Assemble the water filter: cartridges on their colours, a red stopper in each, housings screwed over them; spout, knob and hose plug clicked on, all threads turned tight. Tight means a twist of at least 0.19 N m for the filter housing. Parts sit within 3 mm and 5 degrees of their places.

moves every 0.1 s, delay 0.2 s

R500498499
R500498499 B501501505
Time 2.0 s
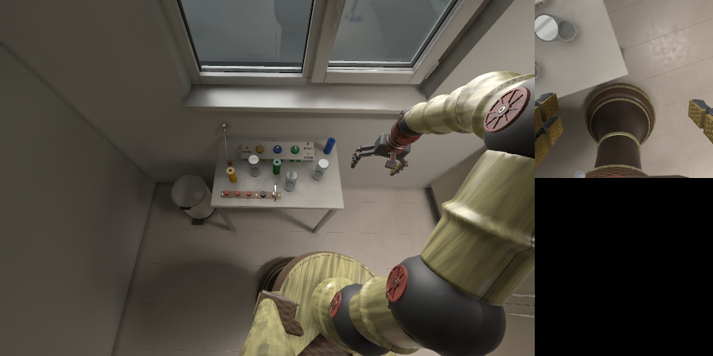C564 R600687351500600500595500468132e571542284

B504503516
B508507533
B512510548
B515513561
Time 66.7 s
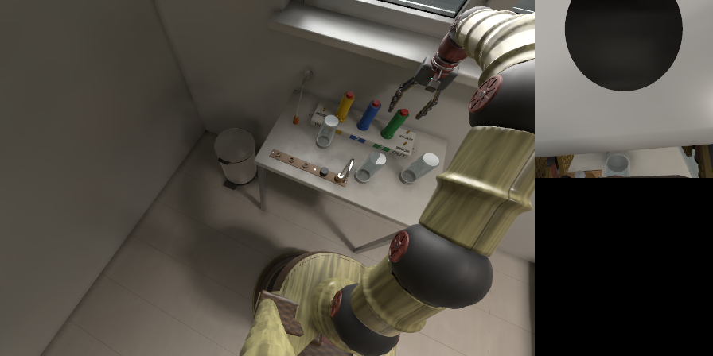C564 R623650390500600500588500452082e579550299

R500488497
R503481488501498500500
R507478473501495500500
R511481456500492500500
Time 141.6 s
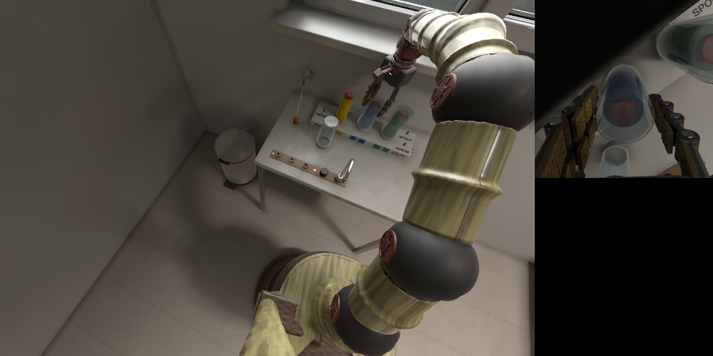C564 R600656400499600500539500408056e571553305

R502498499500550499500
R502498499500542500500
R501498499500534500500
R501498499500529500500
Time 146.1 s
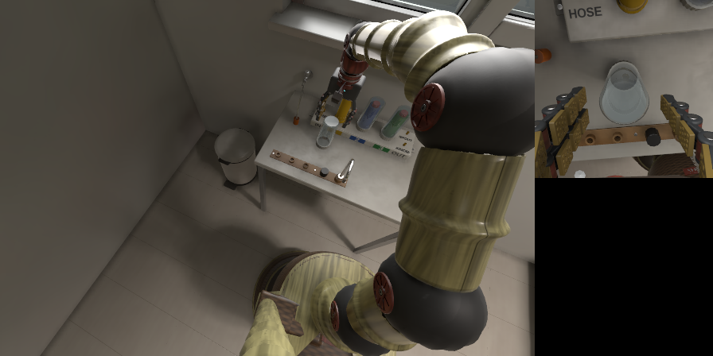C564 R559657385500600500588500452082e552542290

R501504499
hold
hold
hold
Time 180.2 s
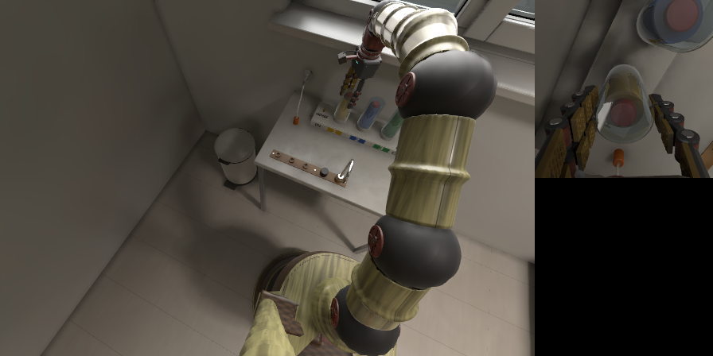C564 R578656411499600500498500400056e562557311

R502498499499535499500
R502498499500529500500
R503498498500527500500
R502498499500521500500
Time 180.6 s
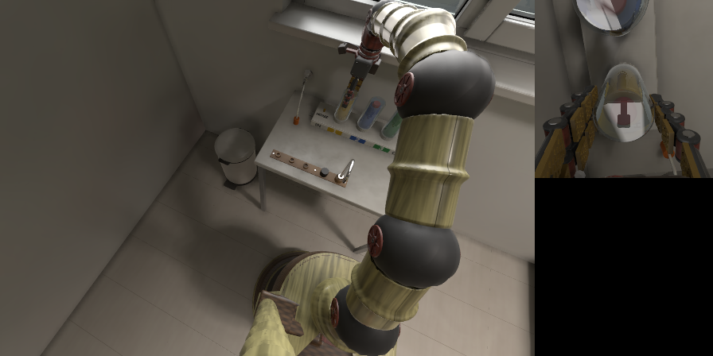C564 R578656411500600500448500415057e562557311

R501498500500511499500
hold
hold
R502498499501501500515
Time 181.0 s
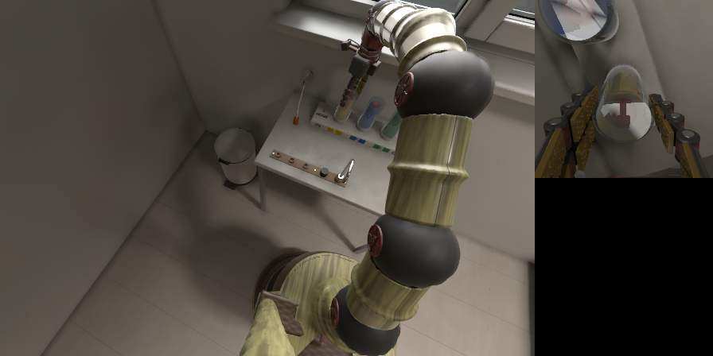C564 R578656411500600499430500429057e562557311

hold
hold
hold
hold
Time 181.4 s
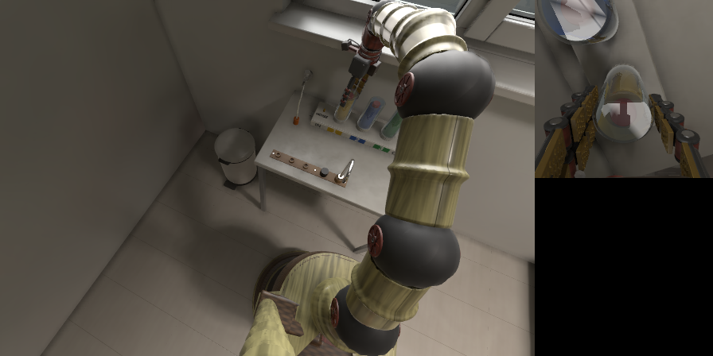C564 R578656411500600500430500429056e562557311

hold
hold
hold
R500497498
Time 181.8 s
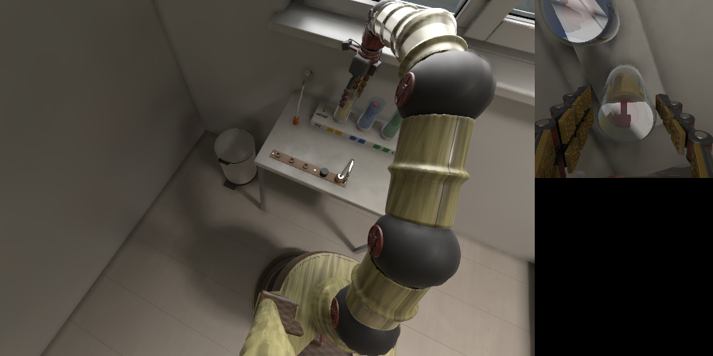C564 R578656411500600500429500429072e561557311

R500492498
R500485497
R498474491501496499500
R497467482502489499500
R493467466505479497500
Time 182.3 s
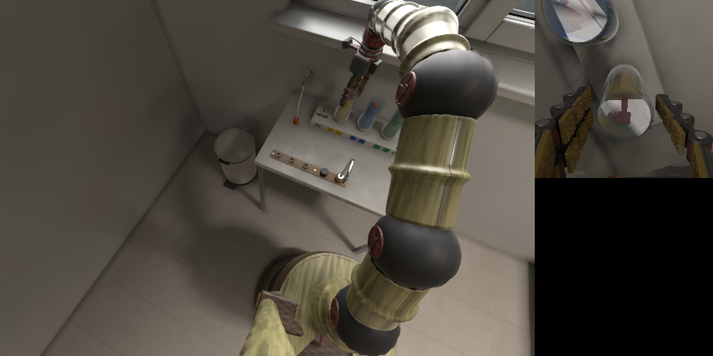C564 R578653410500600500430500429072e561554308

R490471449506471496500
R483469429506465493500
R498493491501499499500
R497493490501499500500
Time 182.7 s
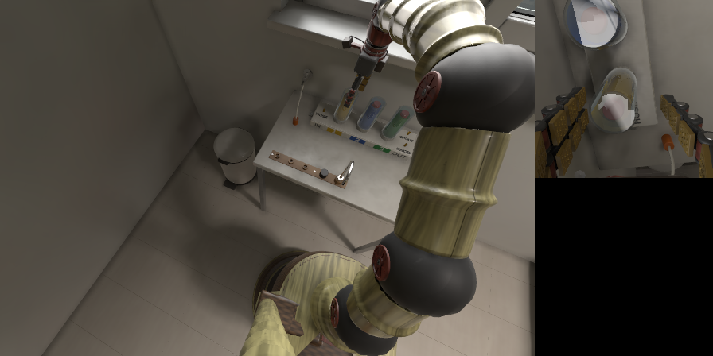C565 R577648402503600506445506416082e557546294

R497493489500500500505
hold
hold
R495493489
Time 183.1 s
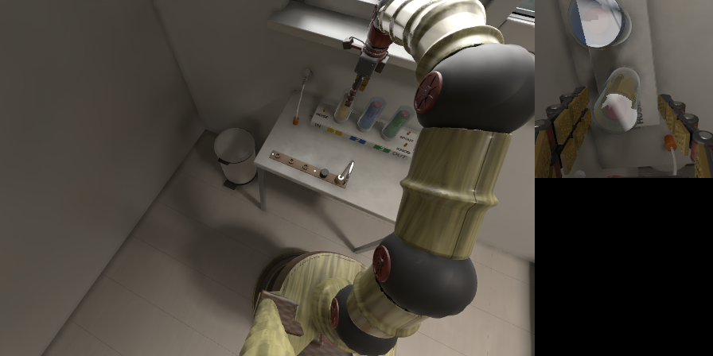C564 R578648404504600508446509417076e558547296

R497492493
R498493495
R498494494
R498495495
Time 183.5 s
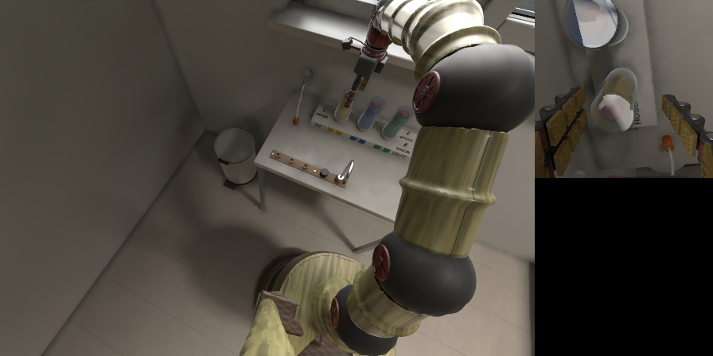C564 R578648404504600507446508416084e558547297

R499495496
R499496496
R499496497
R500497498
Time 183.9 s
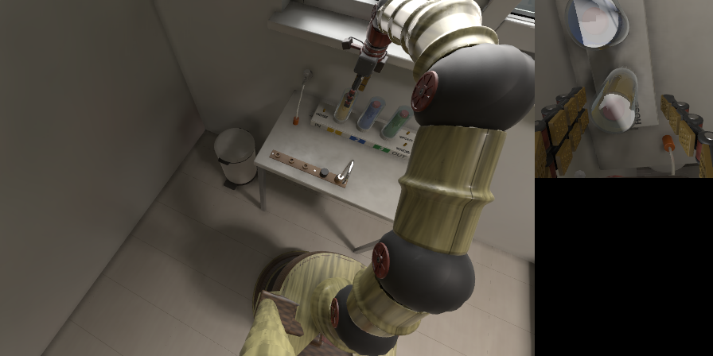C564 R578648405503600507446508416083e559548299

R500497498500500501490
R499500500499499501500
R499504502498498501500
R499510505497496501500
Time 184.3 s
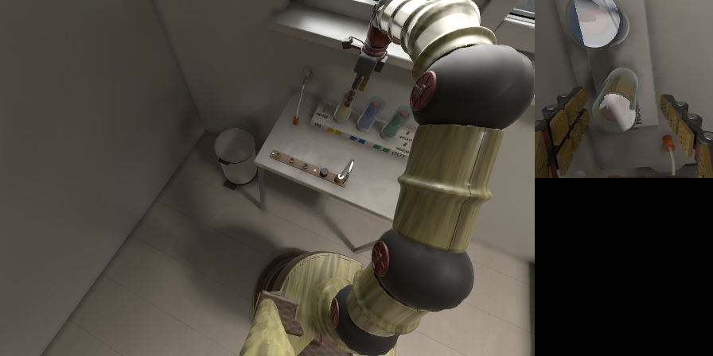C564 R579648406503600507446507416082e560549301

R498516506495494502500
R498520505495492502500
R500516505497490502500
R501508503498486501500
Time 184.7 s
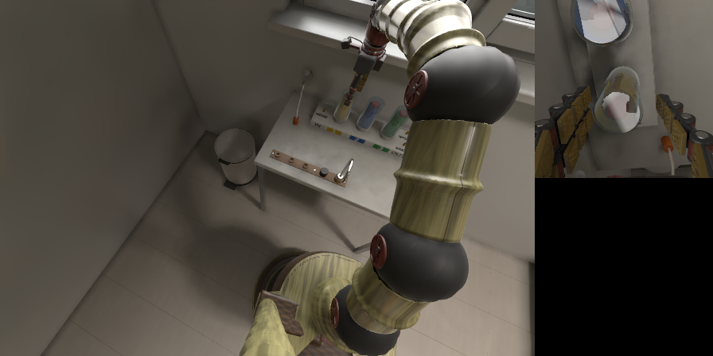C564 R578652409501600502451503413072e561554308

R501502500499483501500
R500500499500480500500
R501498500500480500500
R500498500500483500500
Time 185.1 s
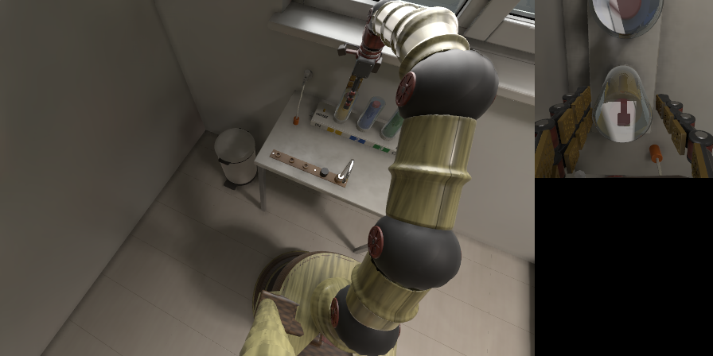C564 R578656410500600500466500406072e561556310

R500499500500487500500
R500499499500492500500
hold
hold
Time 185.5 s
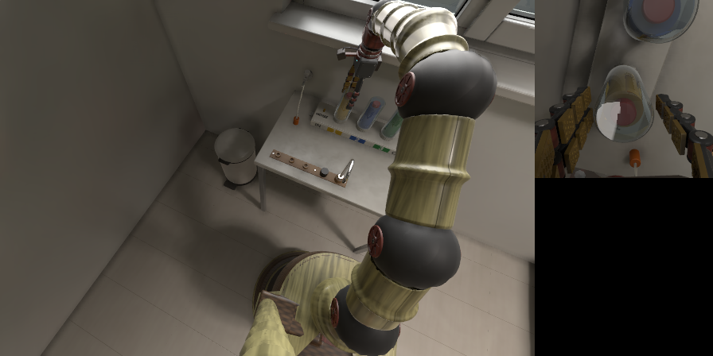C564 R578656411500600500490500400072e561557311

hold
hold
R502498499
R503498498
hold
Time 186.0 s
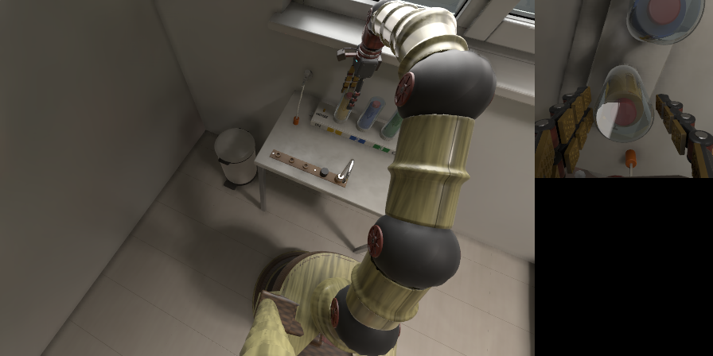C564 R578656411500600500493500400072e561557311

hold
R500498499
hold
R500498499500500500478
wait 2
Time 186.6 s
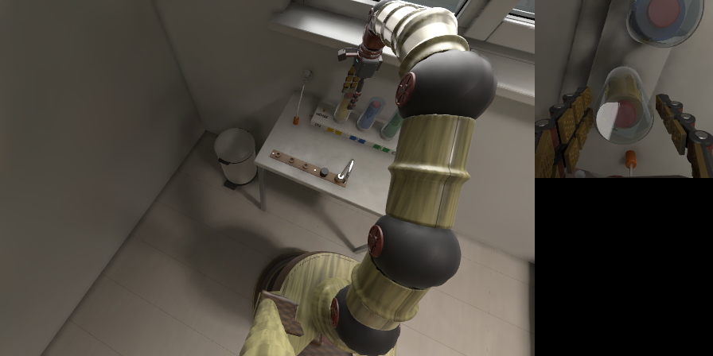C564 R579656411500600500493500400072e561557311

hold
hold
hold
hold
hold
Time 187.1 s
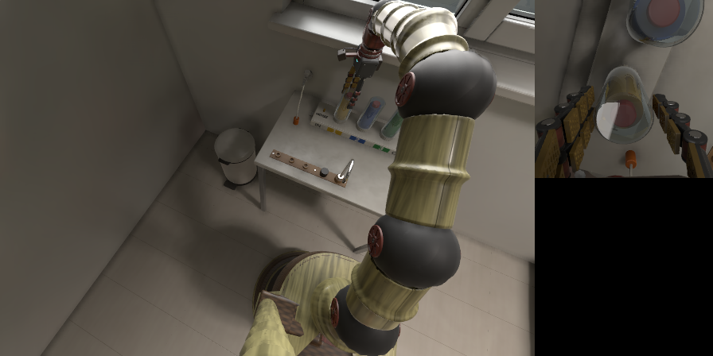C564 R579656411500600500493500400062e561557311

hold
R501498498500500501493
R500498498501500501504
R500499499
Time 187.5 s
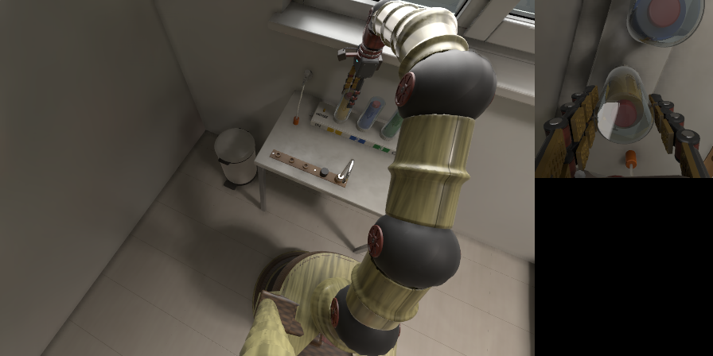C564 R579656411500600500493500400056e562557311

R499499500500502500500
R499499500501505500500
R499499500501510500500
R499499500500515500500
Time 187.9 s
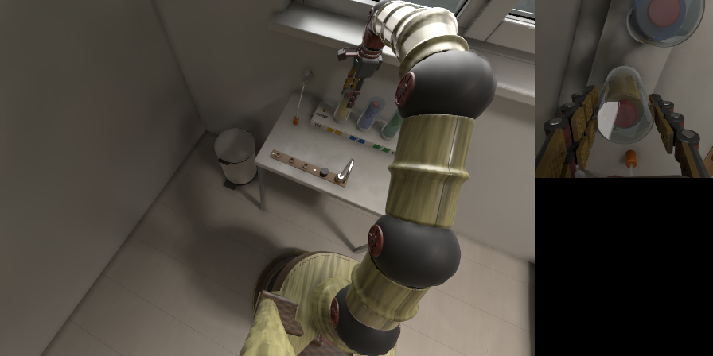C564 R578656411500600500492500400056e561557311

R499499500500518500500
R500499500501519500500
R500499500501519501500
R501499500501518501500
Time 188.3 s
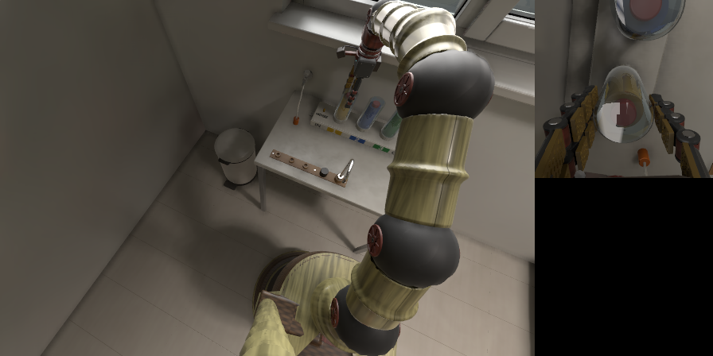C564 R578656411500600499475499403057e561557312

R501499500500517500500
R501499499500515500500
R502499499500512500500
R502499499501508500500
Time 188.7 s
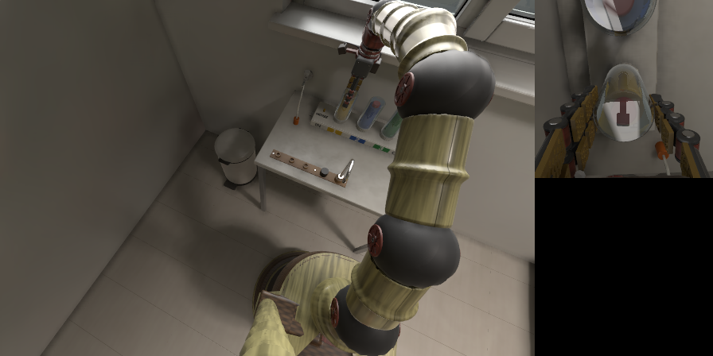C564 R578656411500600499455499411057e562557311

hold
hold
R501499499501503499515
hold
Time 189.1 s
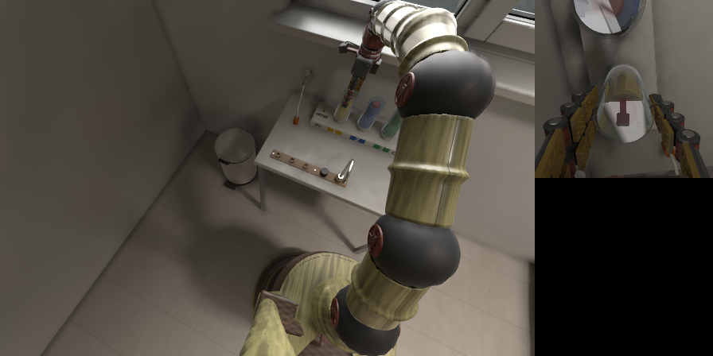C564 R578656411499600500449499414057e562557311

hold
hold
hold
hold
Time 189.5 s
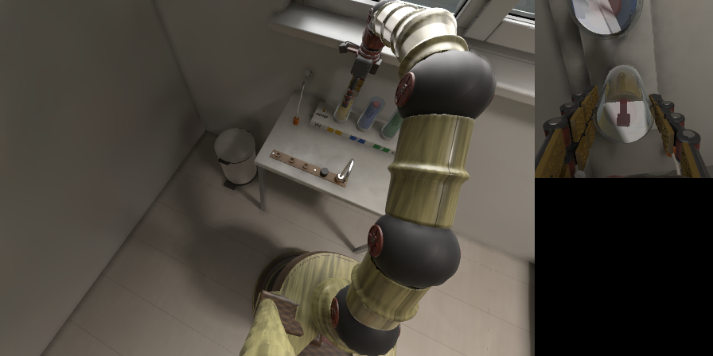C564 R578656411500600500447500415059e562557311

R500497498500500500500
hold
R500498499500498500500
R500498499500493500500
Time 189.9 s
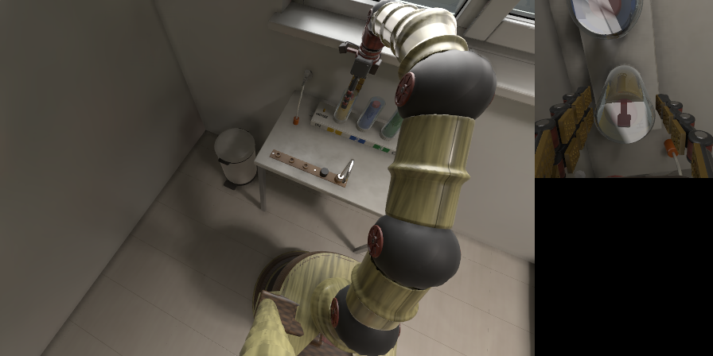C564 R578656411500600500447500415072e561557311

R500498499500484500500
R500498499500471500500
R501498499500459500500
R501498499500450501500
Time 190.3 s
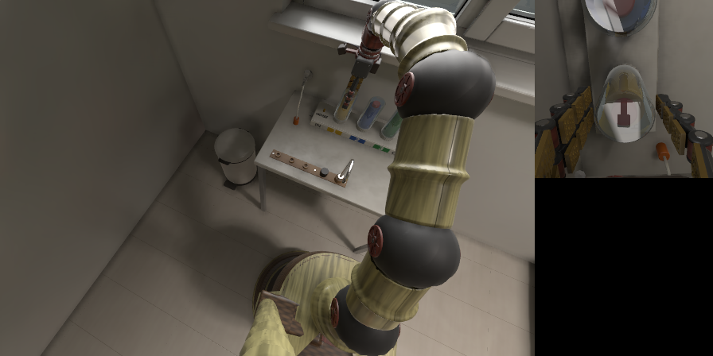C564 R578656411500600500468500405072e561557311

R501497498500446501500
R501495498500446500500
R500491499501451500500
R500483499500460500500
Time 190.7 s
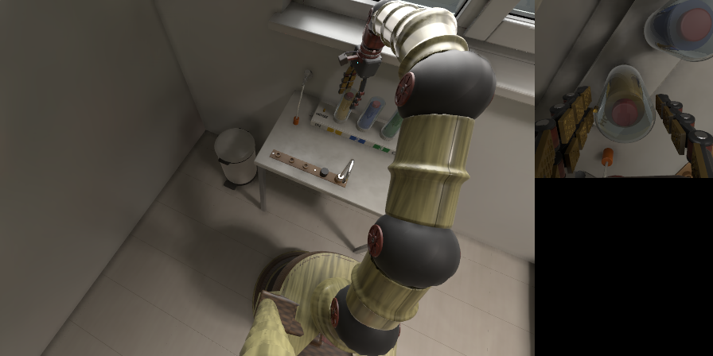C564 R578656411499600500531500405072e561557311

R501474499500467500500
R501465499500469500500
R500464496500472500500
R499471492501481499500
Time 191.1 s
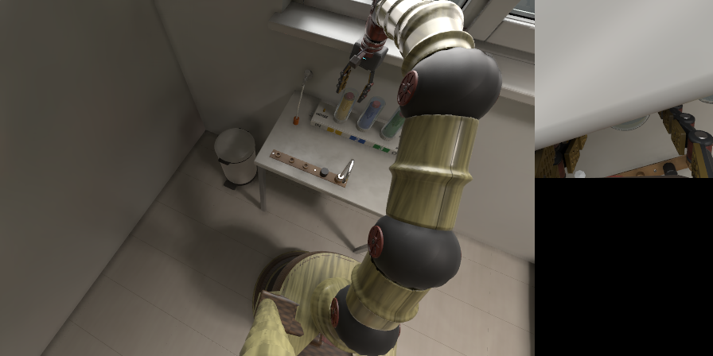C564 R578647411500600500580500441072e561554309

R498483483503491499500
R496494468505497498500
R494499455507500497500
R491503446509501496500
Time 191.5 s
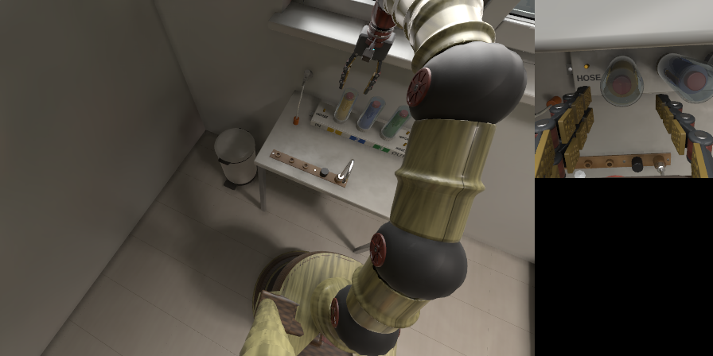C564 R577639407501600503590501456072e560550304

R491507442509501495500
R491511440509500495500
R491513439509500495500
R490514438510500495500
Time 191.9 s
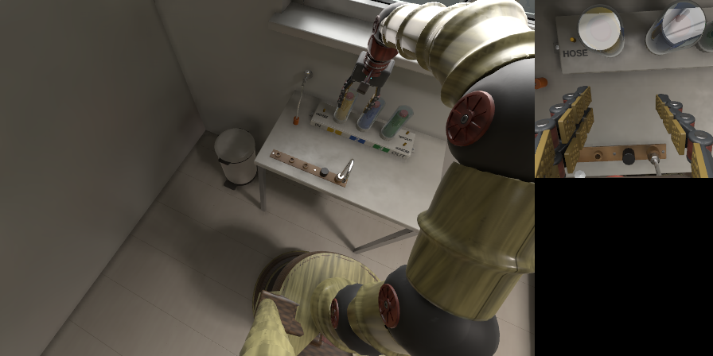C564 R574642386507598516590500456072e556536281

R490514437510500495500
R490515437510500496500
R491516439509500496500
R492517445508500496500
